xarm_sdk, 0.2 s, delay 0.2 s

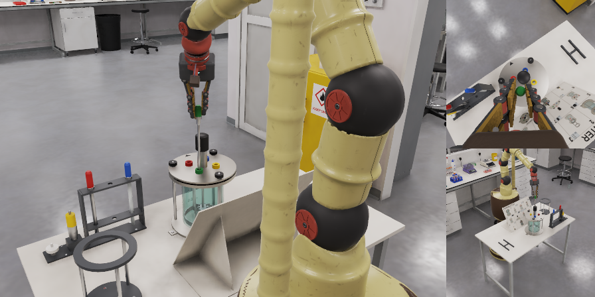R 609 -92 419, 34 -23 -91, -57 -82 -1, 18. Base. Camera -361 530 810, 74 -54 -41, -59 -81 1
arm.set_servo_cartesian([608.9, -92.3, 419.0, -179.3, -24.2, -35.1])
arm.set_gripper_position(113)
base.move(0.0, 0.0, 0.0)

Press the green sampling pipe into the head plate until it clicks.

arm.set_servo_cartesian([609.0, -93.0, 354.3, -178.8, -24.3, -35.3])
arm.set_gripper_position(0)
base.move(-0.1, 0.2, 0.0)
